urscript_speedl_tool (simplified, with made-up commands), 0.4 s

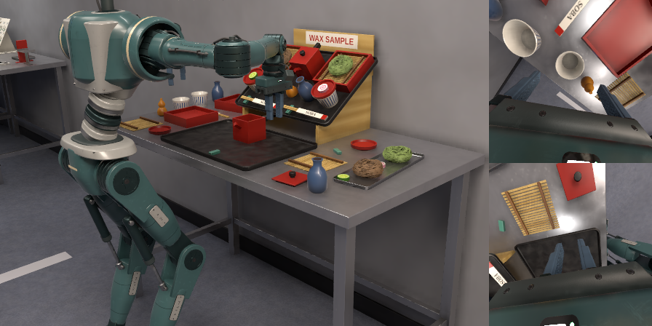R 75 437 1675, 0 100 0, -75 0 -66, 28. L -304 463 2420, 2 100 0, -32 1 -95, 110. Base. Camera 606, -1 33 94, 100 3 0

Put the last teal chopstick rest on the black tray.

right: speedl(in_tool([0.021, -0.081, 0.049, 0.00, 0.00, 0.18]), a=5)
right: rq_move(171)
left: speedl(in_tool([0.011, -0.006, 0.062, 0.00, -0.02, 0.00]), a=5)
left: rq_move(32)
set_base([0.000, 0.000, 0.000])
